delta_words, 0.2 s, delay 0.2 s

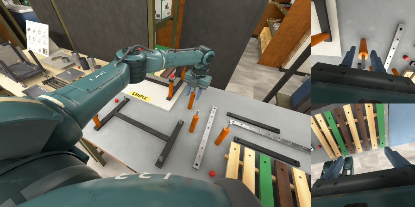R 477 257 -8, 0 100 0, 87 0 -49, 110. L 189 420 484, 0 100 0, 80 0 -61, 41. Base. Head 30 45. Camera 517, 0 70 71, 100 0 0

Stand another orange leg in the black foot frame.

R right 0 L right 0 close 40 B500500500
